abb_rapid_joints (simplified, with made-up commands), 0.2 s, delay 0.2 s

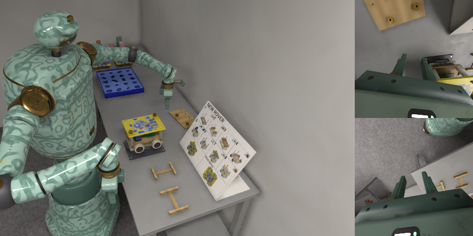R joints 47 75 -42 122 120 -118 66, 373 -368 223, 1 0 -100, -26 97 0, 42. L joints 68 57 -69 100 110 -109 -96, 470 322 167, 0 -1 -100, 16 -99 1, 38. Torso joints 365. Base. Camera 619 -929 1008, -5 80 -59, 99 11 6
T_ROB_R: MoveAbsJ [46.8,75.0,-41.9,122.2,120.1,-117.8,66.3], v10, fine, tool0;
T_ROB_R: g_MoveTo 42.2;
T_ROB_L: MoveAbsJ [67.8,56.8,-69.0,99.6,110.1,-108.7,-95.7], v10, fine, tool0;
T_ROB_L: g_MoveTo 38.3;
Set_torso [365.3];
Set_base [0.0,0.0,0.0];

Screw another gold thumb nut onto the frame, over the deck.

T_ROB_R: MoveAbsJ [46.9,75.0,-41.9,122.1,120.2,-117.9,66.3], v10, fine, tool0;
T_ROB_L: MoveAbsJ [64.5,55.4,-67.5,78.0,104.2,-98.9,-84.8], v500, fine, tool0;
